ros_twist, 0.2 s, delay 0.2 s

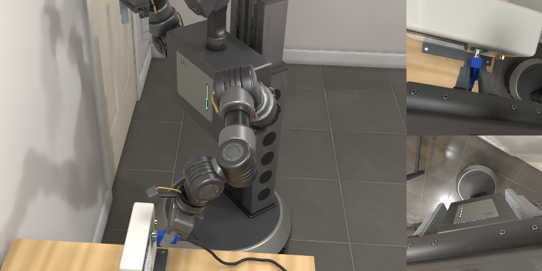R 316 -38 318, 0 0 -100, 0 -100 0, 110. L 565 548 110, 32 -25 -91, -61 -79 0, 15. Base. Camera 1017 1369 1133, -44 -66 -61, -83 55 1

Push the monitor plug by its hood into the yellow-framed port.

right_twist: {linear: {x: 0.000, y: 0.000, z: 0.000}, angular: {x: 0.00, y: 0.00, z: 0.00}}
right_gripper: {position: 0.110}
left_twist: {linear: {x: 0.004, y: -0.006, z: 0.001}, angular: {x: 0.00, y: 0.00, z: 0.00}}
left_gripper: {position: 0.000}
cmd_vel: {linear: {x: 0.000, y: 0.000}, angular: {z: 0.00}}
